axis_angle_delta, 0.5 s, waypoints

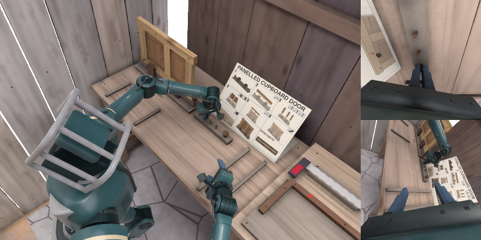R 462 10 224, 16 87 -46, 53 32 79, 67. L 552 425 47, -3 23 -97, -99 -14 0, 7. Base. Camera 206 -525 1170, 15 64 -75, 98 -21 1

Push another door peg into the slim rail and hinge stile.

right position: 0.0 0.0 0.0
left position: -0.7 0.2 4.0; rotation: -0.69 -0.63 0.36 2.7; gripper: 0.0
base: 0.0 0.0 0.0
